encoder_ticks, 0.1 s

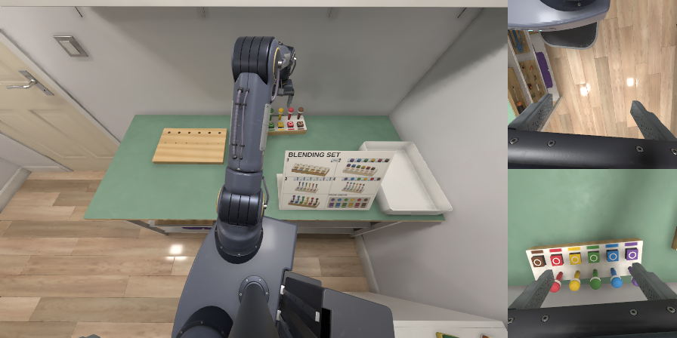R joints 81 24 -14 69 9 64 -24, 59 -739 1042, 1 -7 -100, 95 31 -1, 110. L joints -7 -8 7 127 -20 67 23, 278 208 1109, 0 0 -100, 0 100 0, 110. Torso joints 591. Base. Head -75 60. Camera -12 -66 1588, 13 -48 -87, -97 -26 0
2973,2322,1884,2835,2149,2772,1777,110,1965,1957,2125,3498,1819,2809,2309,110,591,0,0,2048,1194,2729

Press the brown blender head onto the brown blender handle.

done
